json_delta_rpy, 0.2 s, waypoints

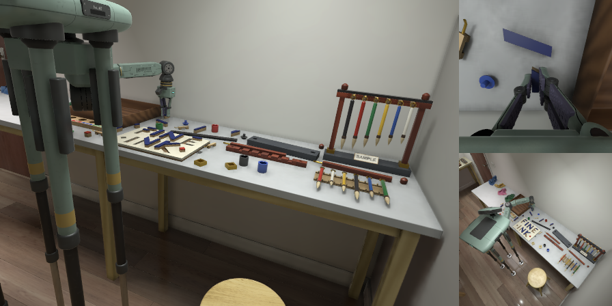R 800 -88 853, 0 0 -100, 27 96 0, 13. Base. Camera -710 -598 1243, 93 8 -36, 12 -99 8

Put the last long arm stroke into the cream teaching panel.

{"arm": {"position": {"x": -10.4, "y": -6.7, "z": 40.0}, "rotation": {"roll": 0.0, "pitch": 0.0, "yaw": 6.0}, "grip": 0.00}, "base": {"forward": 0.0, "left": -0.1, "turn_left": 0.0}}
